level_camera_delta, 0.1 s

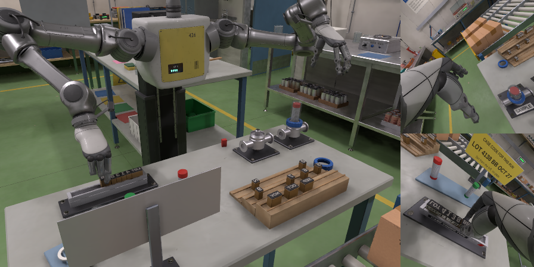R -268 482 722, 0 100 1, 51 1 -86, 5, tips 16 35 134, 17 64 135, 7 49 67, -12 47 60. L 450 275 1104, 0 100 0, -56 0 83, 104, tips 9 10 133, 25 -112 135, 7 -113 135, -11 -113 131. Base. Camera 548, 0 44 90, 100 1 0

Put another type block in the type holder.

R501505502500500500495t501515496i502487495m500500500r500500501 L500500500500500500500 B500500500
